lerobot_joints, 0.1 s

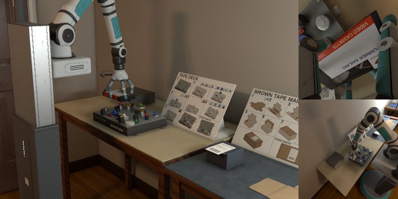R joints -13 39 124 0 17 11, 462 93 935, 1 0 -100, 100 2 1, 107, tips 0 -64 147, 104 -34 137, 36 49 147, -34 49 147, -103 -33 138. Torso joints 843. Base. Camera -733 -1685 1484, 60 75 -26, 78 -62 0
{"j1.pos": -12.8, "j2.pos": 38.7, "j3.pos": 124.0, "j4.pos": 0.5, "j5.pos": 16.8, "j6.pos": 11.1, "grip.pos": 67, "thumb_x.pos": 0.0, "thumb_y.pos": -64.1, "thumb_z.pos": 146.7, "index_x.pos": 103.6, "index_y.pos": -33.8, "index_z.pos": 137.2, "middle_x.pos": 35.5, "middle_y.pos": 48.6, "middle_z.pos": 146.6, "ring_x.pos": -34.2, "ring_y.pos": 48.9, "ring_z.pos": 146.9, "little_x.pos": -102.7, "little_y.pos": -32.8, "little_z.pos": 137.9, "t1.pos": 842.8, "forward.pos": 0.0, "left.pos": 0.0, "turn_left.pos": 0.0}

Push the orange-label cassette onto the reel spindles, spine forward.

{"j1.pos": -7.5, "j2.pos": 36.3, "j3.pos": 129.8, "j4.pos": 0.6, "j5.pos": 14.0, "j6.pos": 6.2, "grip.pos": 58, "thumb_x.pos": 0.0, "thumb_y.pos": -35.3, "thumb_z.pos": 142.6, "index_x.pos": 100.5, "index_y.pos": -32.4, "index_z.pos": 139.8, "middle_x.pos": 23.5, "middle_y.pos": 24.6, "middle_z.pos": 142.6, "ring_x.pos": -23.4, "ring_y.pos": 26.9, "ring_z.pos": 143.7, "little_x.pos": -99.1, "little_y.pos": -32.1, "little_z.pos": 139.8, "t1.pos": 842.9, "forward.pos": -0.1, "left.pos": 0.0, "turn_left.pos": 0.0}
